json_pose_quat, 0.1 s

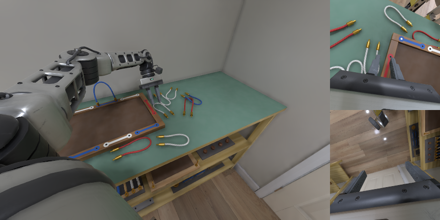R 301 -290 1054, 0 0 -100, 56 83 0, 110. L 488 376 922, -21 -47 -86, -93 37 3, 28. Base. Head 35 41. Camera 109 49 1300, 61 44 -66, 58 -81 0
{"right": {"position": [0.301, -0.290, 1.054], "rotation": [0.000, 0.296, 0.955, 0.000], "gripper": 0.110}, "left": {"position": [0.488, 0.376, 0.922], "rotation": [0.226, 0.544, -0.796, 0.139], "gripper": 0.028}, "base": [0.000, 0.000, 0.000], "head": [0.619, 0.722]}

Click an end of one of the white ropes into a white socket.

{"right": {"position": [0.300, -0.290, 1.054]}, "left": {"position": [0.504, 0.359, 0.920], "rotation": [0.251, 0.535, -0.789, 0.168]}}
